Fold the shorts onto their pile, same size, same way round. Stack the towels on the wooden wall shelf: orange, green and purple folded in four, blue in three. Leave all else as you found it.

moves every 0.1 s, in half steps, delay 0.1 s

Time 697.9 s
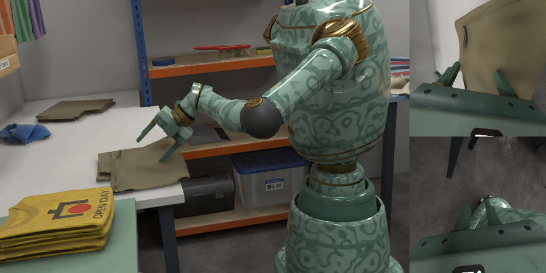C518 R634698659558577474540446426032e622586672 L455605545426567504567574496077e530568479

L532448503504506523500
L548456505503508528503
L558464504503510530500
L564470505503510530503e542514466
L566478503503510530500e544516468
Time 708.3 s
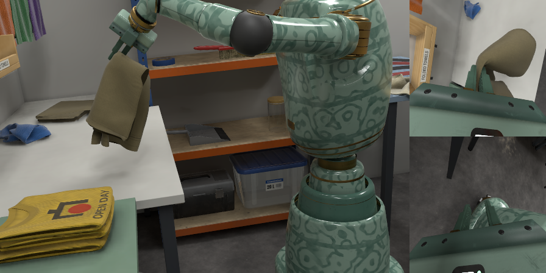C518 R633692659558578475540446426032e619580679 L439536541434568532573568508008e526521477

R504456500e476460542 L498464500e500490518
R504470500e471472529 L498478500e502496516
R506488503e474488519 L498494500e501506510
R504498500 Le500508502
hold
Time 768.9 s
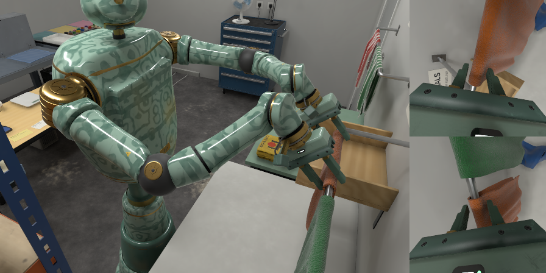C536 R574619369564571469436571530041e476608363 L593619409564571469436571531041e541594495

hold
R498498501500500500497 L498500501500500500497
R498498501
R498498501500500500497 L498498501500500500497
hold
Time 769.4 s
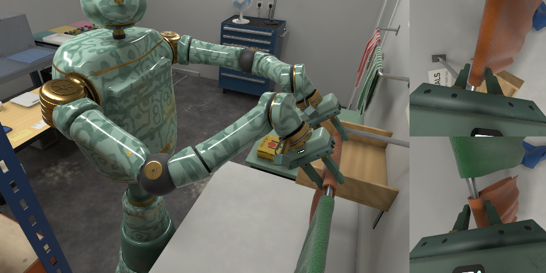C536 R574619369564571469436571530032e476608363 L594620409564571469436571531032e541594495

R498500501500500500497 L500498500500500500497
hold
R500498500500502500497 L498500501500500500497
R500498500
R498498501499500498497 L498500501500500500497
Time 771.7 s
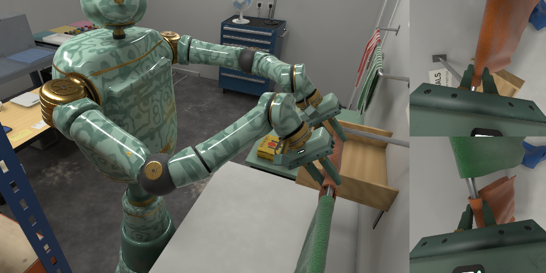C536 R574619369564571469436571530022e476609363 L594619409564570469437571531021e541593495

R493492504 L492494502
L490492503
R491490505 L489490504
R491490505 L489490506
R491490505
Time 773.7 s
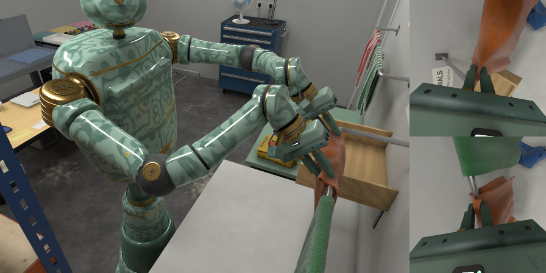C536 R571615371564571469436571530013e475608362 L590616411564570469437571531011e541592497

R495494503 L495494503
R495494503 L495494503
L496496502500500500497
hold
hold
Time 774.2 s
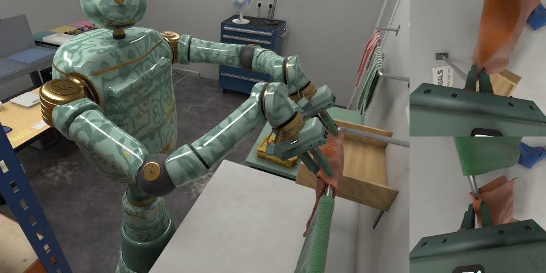C536 R570614371564571469436571530013e475608362 L589615411564571469437571531008e542592498

hold
hold
hold
hold
hold
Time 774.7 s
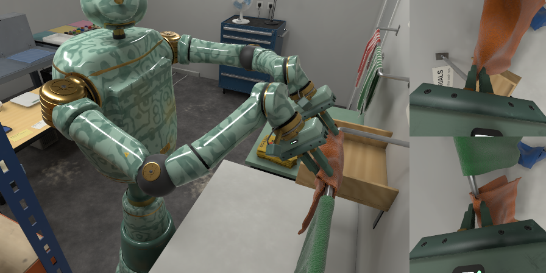C536 R570614371564571469436571530013e475608362 L589615411564570469437571531008e542592498

hold
hold
hold
hold
hold
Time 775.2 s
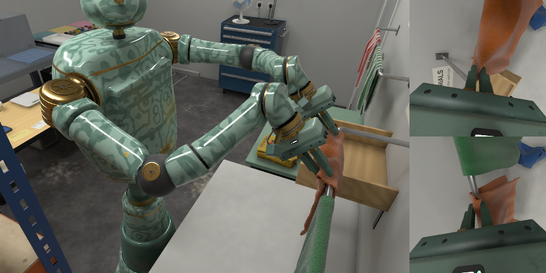C536 R570614371564571469436571530013e475608362 L589615411564570469437571531008e542592498

hold
hold
hold
hold
hold
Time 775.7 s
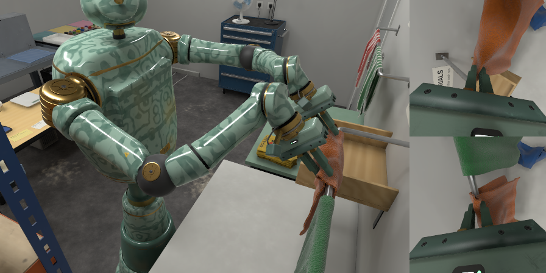C536 R570614371564571469436571530013e475608362 L589615411564570469437571531008e542592498

hold
hold
hold
hold
hold
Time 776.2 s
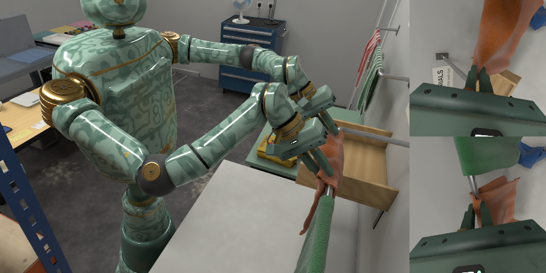C536 R570614371564571469436571530013e475608362 L589615411564570469437571531008e542592498

hold
hold
hold
hold
hold
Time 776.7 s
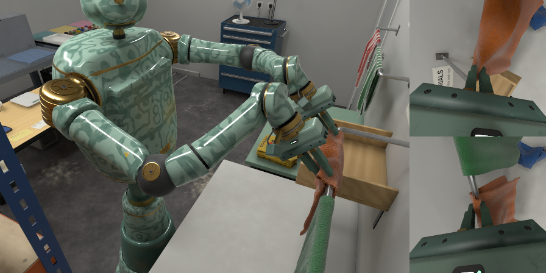C536 R570614371564571469436571530013e475608362 L589615411564570469437571531008e542592498

hold
hold
hold
hold
R494492501500500500495 L495490503500500500497
R489482504501500497500 L491480505499500498504
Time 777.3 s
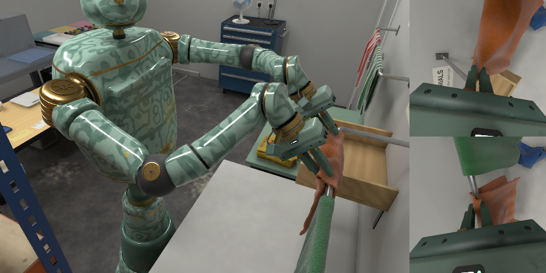C536 R570614371564571469436571530012e475608362 L589615411564571469437571531008e542592498

R482470508500500496500 L483468507498498496504
R476464511497500495500 L478460510497498495500
R475460512497500495496 L476458511
R475460514498500496504 L476460511498500496500
R475460514498500496504 L476458511497500495500
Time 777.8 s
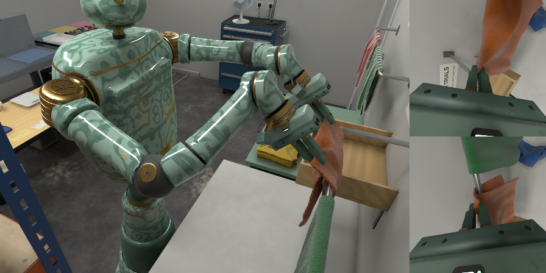C536 R565606373567567468439574530010e474607360 L585606413566568468438573529005e542588500

R475462512498500496500 L475460514497500495500
R473462513498500496500 L475460514499500494500
R473462513497500495500 L473460513499500494500
R473462513497500495500 L473462513
R471464514498500496500 L471462514498500496500
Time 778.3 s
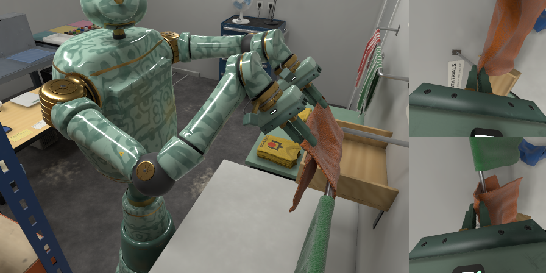C536 R559596377569564467443577528009e474605359 L578596416569564467442577528005e542583503

R471464514498500496500 L471464514497500495500
R469466515498500496500 L469466515497500495500
R468468516497500495500 L467470514497500495500
R466472517 L465470515497500495500
R464474518498500496500 L464472518497500495500
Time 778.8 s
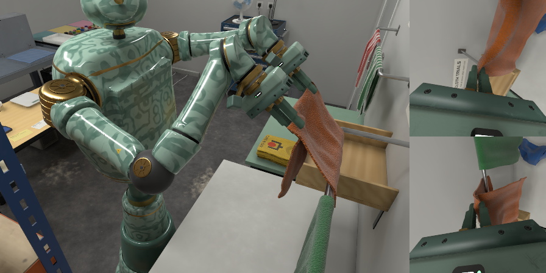C536 R551587380572560466446580526009e474601358 L570587420572560465445580526005e542578506

R464476518498502496500e490474482 L464474518
R469482515498502496500e490468482 L471480514498500496500
R478488510e488470482 L478486510
R489494504 L489494506
L496496502
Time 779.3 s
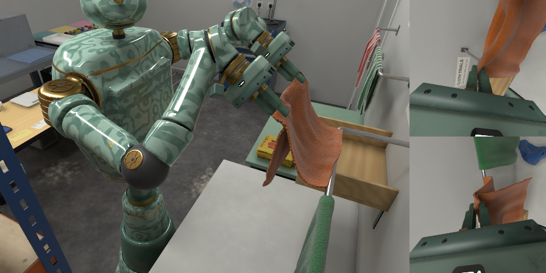C536 R544582384574557464449582525009e472595354 L563582424573558464448582525005e542573509

hold
hold
L498498501499500498500
hold
hold
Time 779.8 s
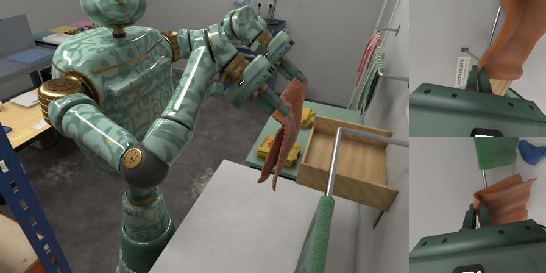C536 R544582384574558464448582525009e471594354 L563582424574557464448582525005e542573510

L500500500
hold
hold
hold
hold
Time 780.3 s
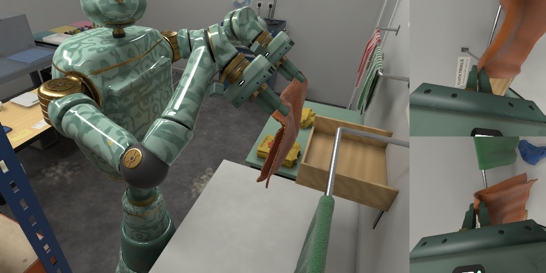C536 R544582384574558464448582525009e471594354 L563582424574557464448582525005e542573510

hold
hold
hold
hold
hold
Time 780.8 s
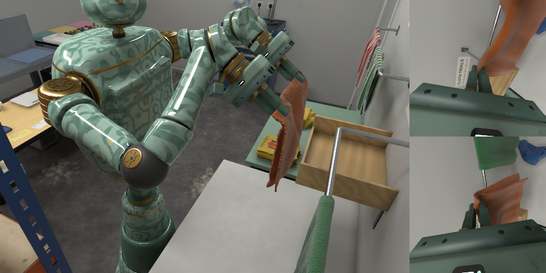C536 R544582384574558464448582525009e471594354 L563582424574557464448582525005e542573510

hold
hold
hold
hold
hold
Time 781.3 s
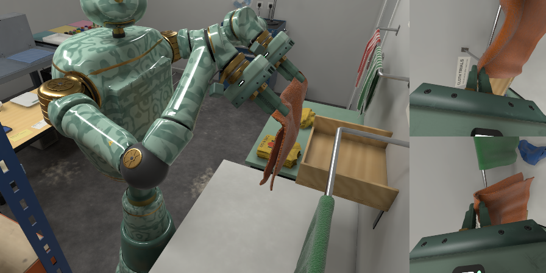C536 R544582384574558464448582525009e471594354 L563582424574557464448582525005e542573510

hold
hold
hold
hold
hold
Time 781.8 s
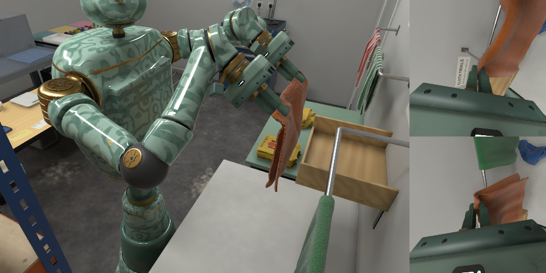C536 R544582384574558464448582525009e471594354 L563582424574557464448582525005e542573510

hold
hold
hold
hold
hold
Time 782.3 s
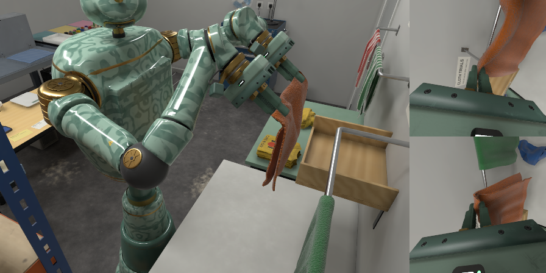C536 R544582384574558464448582525009e471594354 L563582424574557464448582525005e542573510

hold
hold
hold
B500503500
B499509500
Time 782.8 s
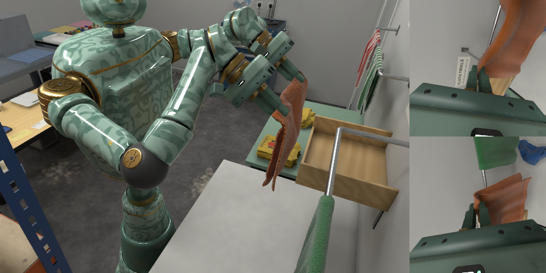C536 R544582384574558464448582525009e471594354 L563582424574557464448582525005e542573510

B498516500
B497522500
B496528500
B495533500
B495538500
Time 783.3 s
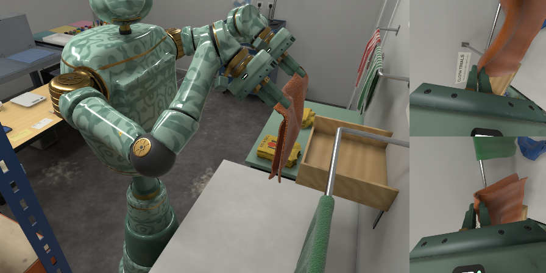C536 R547583394574558464448582525009e474594362 L567582434574557464448582525005e544573518

B495543500
B494546500
B493549500
B493551500
B494552500
